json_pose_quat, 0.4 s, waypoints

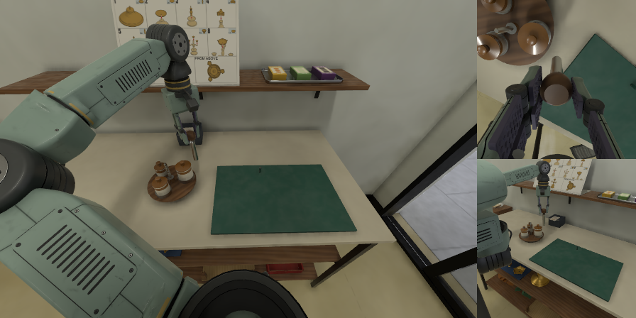R 685 187 243, 0 0 -100, 64 -77 0, 32. Base. Camera 239 5 554, 73 4 -68, 6 -100 0
{"arm": {"position": [0.685, 0.187, 0.243], "rotation": [0.001, 0.940, 0.341, 0.002], "gripper": 0.032}, "base": [0.000, 0.000, 0.000]}

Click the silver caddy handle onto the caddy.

{"arm": {"position": [0.660, 0.289, 0.265], "rotation": [-0.002, 0.940, 0.341, 0.001], "gripper": 0.000}}
